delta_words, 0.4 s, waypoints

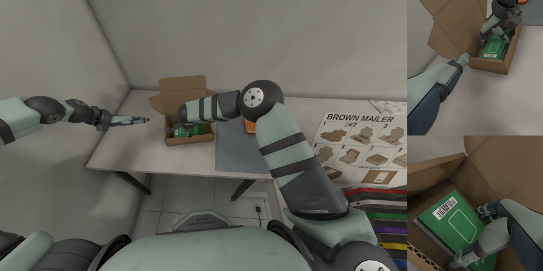R -84 555 436, 0 100 0, -15 0 99, 81, tips 13 -12 103, 18 89 104, 3 90 105, -11 91 101. L -285 460 333, 23 94 -23, -46 -11 -88, 24, tips 47 -87 62, 22 -120 81, 3 -128 86, -15 -121 82. Base. Head -5 54. Camera 1338, 0 81 58, 100 0 0

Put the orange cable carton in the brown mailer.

R up 5 near 1t500500500i500500500m500500500r500500500 L right 0 close 1t500500500i500499500m500500500r500500500 B500500500
